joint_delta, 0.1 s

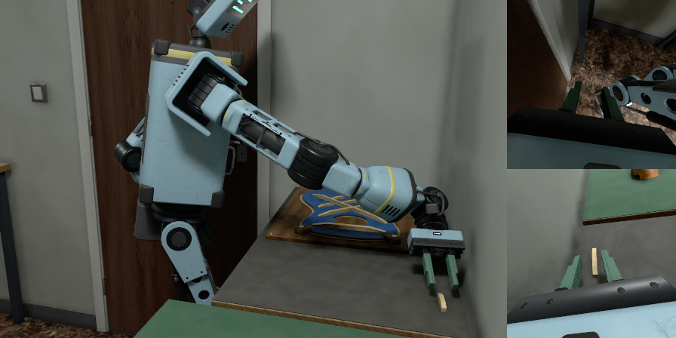R joints 61 48 -65 47 21 -94 -65, 432 -688 893, -30 -78 -54, -94 35 2, 36. L joints -39 -8 25 94 74 -44 76, 73 281 628, 56 -32 -76, -50 -87 -1, 36. Torso joints 512. Base. Camera -171 -1460 1360, 23 94 -24, 97 -24 0

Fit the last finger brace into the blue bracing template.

R494494500475498523499500 B500500500
